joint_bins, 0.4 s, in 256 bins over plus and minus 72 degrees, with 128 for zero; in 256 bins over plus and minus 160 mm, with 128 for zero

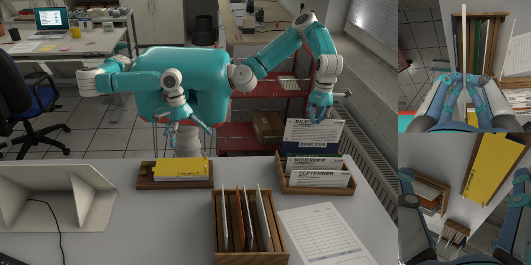R joints 108 21 -69 96 -88 80 114, 387 104 957, 18 26 -95, -96 28 -11, 126, tips 0 -95 107, 95 0 109, 0 93 110, -95 0 109. L joints 53 141 -57 116 -54 78 46, 243 559 981, 1 0 -100, 62 78 0, 4, tips 0 8 123, 9 0 123, 0 -9 123, -8 0 123. Torso joints 321. Base. Camera 1230 325 1583, -80 -17 -57, -19 98 -2

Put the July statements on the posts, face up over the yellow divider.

120 132 130 137 111 108 108 255 128 128 128 128 128 128 128 128 128 128 128 128 136 111 143 129 133 141 115 0 128 128 128 128 128 128 128 128 128 128 128 128 129 128 128 128
